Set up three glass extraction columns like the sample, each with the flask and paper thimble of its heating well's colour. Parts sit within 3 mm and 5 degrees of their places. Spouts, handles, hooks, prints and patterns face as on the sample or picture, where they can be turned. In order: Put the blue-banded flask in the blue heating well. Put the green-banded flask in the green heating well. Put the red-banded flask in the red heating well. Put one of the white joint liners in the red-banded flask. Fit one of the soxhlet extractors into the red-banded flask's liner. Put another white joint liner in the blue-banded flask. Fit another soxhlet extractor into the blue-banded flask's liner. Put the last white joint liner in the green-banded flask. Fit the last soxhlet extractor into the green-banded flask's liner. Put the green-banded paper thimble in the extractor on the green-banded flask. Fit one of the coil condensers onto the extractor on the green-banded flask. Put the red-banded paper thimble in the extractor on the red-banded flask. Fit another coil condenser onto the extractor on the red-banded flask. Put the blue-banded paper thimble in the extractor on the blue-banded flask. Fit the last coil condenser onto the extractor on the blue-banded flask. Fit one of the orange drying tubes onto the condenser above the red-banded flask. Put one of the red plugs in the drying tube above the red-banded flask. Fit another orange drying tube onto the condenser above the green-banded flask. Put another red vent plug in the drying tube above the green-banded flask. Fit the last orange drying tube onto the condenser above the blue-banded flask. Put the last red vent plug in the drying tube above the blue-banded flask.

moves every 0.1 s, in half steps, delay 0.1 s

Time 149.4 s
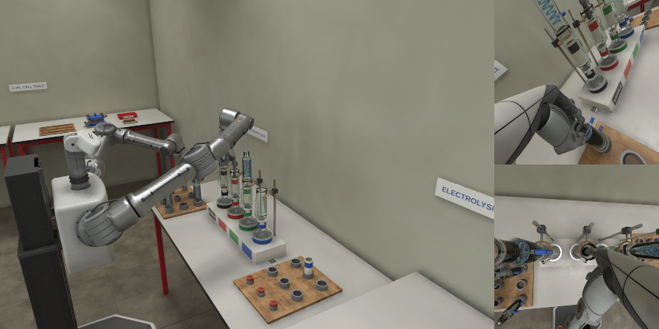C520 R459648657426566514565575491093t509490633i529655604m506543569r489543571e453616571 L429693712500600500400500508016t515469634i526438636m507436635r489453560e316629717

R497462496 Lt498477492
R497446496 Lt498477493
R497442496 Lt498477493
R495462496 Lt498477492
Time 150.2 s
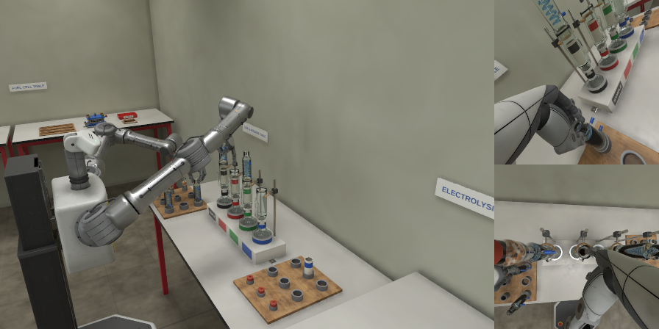C520 R459636657426566514565575491093t509490633i529655604m506543569r489543571e447612576 L429693712500600500400500508016t515469634i526438636m507436635r489453560e316629717

Lt498477492
Lt498477493
R503496495500498496500t501506501i490465526m501504511 Lt498477493
R509490495500496487500t501510501i487443531 Lt498477492
R513484495499496479500t502511501i491447523m500503508 Lt498477492
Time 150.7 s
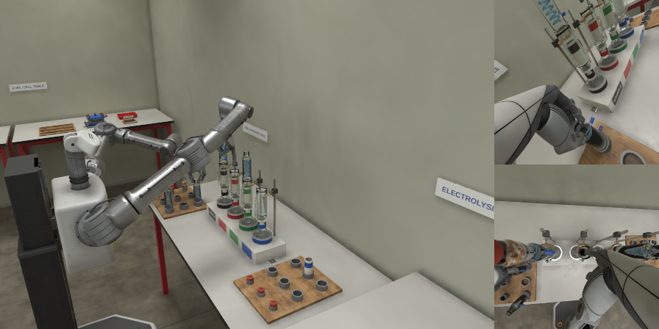C520 R460636657427567514566574491088t509491633i526647613m506544572r489543571e446612576 L429693712500600500400500508016t515469634i526438636m507436635r489453560e316629717

R518482495499496475500t502510500i497475507 Lt498477492
R520482496498494472500t502509500i500492501 Lt498477492
R521486497497494470500t501503500i500496500 Lt498477493
R521488497498492468500t501503500i500501500 Lt498477493
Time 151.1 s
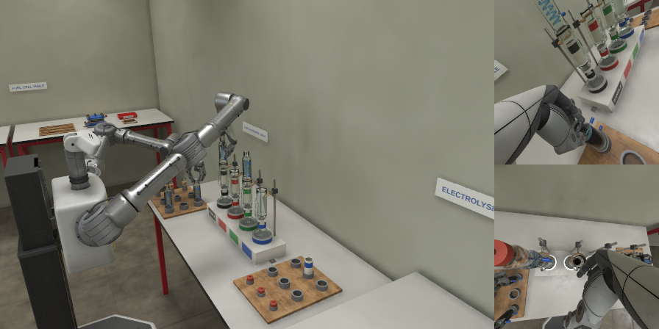C520 R465633657439579510578562493050t511505634i516597636m507547580r489543571e442607578 L429693712500600500400500508016t515469634i526438636m507436635r489453560e316629717

R524494496498492468500t500507500i500497500m500500499r500500499 Lt498477493
R525498494497492465500t500501500i500499500m500500501r501500500 Lt498477492
R525504494497494465500t500503500i500496500m501500500r501500500 Lt498477492
R524510496499494466500t500498500i499500500m500500501r500500501 Lt498477492
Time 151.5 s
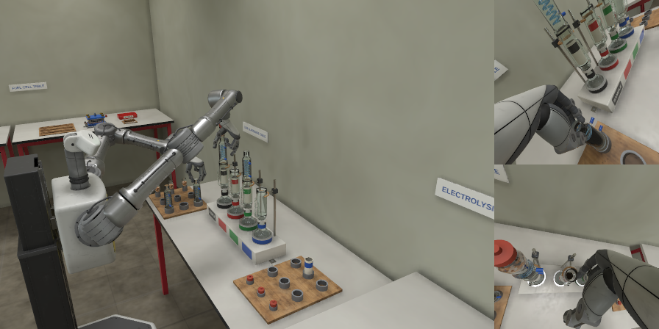C520 R471633657460591505591541497044t512511634i516594636m506547580r489543571e440602576 L429693712500600500400500508016t515469634i526438636m507436635r489453560e316629717

R523516498500492469500 Lt498477492
R521518497499492471500i500501500 Lt498477492
R520520496499494471500t500499500 Lt498477493i497512496
R518522495498496472500 Lt498477493
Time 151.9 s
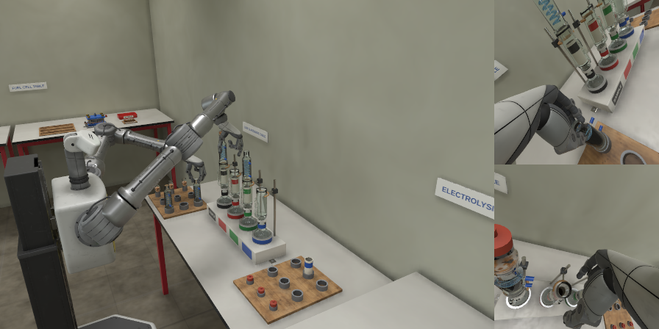C520 R477637657482598502598518502045t512509634i516593636m507547581r489543572e441598571 L429693712500600500400500508016t515469634i526438636m507436635r489453560e316629717

R515520496498496477500 Lt498477492
R511514496499496484500 Lt497481494i498511496m499509496
Lt497481494
Lt497481494
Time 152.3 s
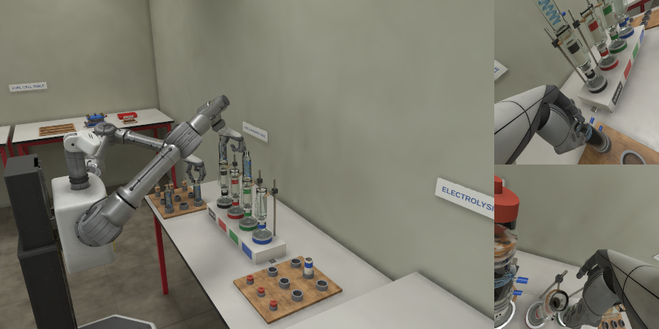C520 R482641657499600500600501505045t512509634i516594636m507547581r489543572e441596569 L429693712500600500400500508016t515469634i526438636m507436635r489453560e316629717

Lt497481494i497510496
R499498497 Lt497481494
R497500492t500501500i500498500 L499492497t497481494
R491504482t500503500i500497500 L499484497t497481494
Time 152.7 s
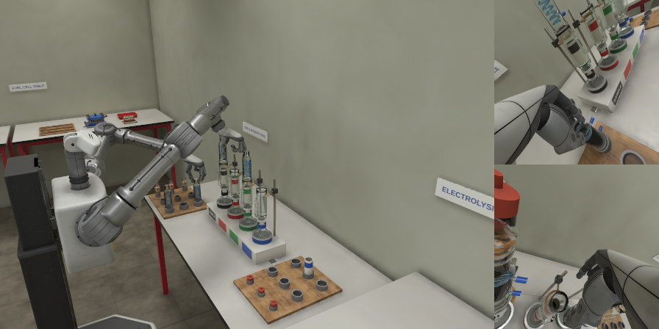C520 R482641657500600500600500505045t512509634i516594636m507547581r489543572e441595569 L429693712500600500400500508016t515469634i526438636m507436635r489453560e316629717

R482510464500502500500i500497500e505484471 L499474497t497481494
R471518446500504500500i500496500 L499462497t497481494
R464526427500506500500t500502500i500496500 L498450495t497480494i498511496
R459532414500506500500 L500446491t497477492i497513495m499510495e504482495
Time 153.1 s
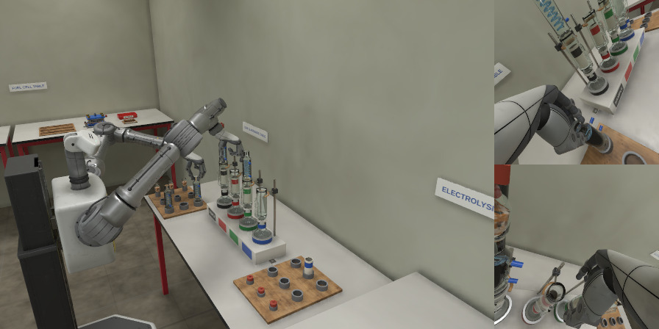C520 R478644650500600500600500503041t512511634i516590636m507547581r489543572e442591561 L429688713500600500400500508016t515469634i526437636m507436635r489453560e316628717

R464536405499506502500t500502500 L506440483t498474491i497514495m499512494e510478494
R470538401499506502500 L512432470t498473491
R482540400499508502500t500502500 L516430457t498473491
R493538399499510502500t499500500i500497500m500500499r500500499 L521430448500498500500t498473491
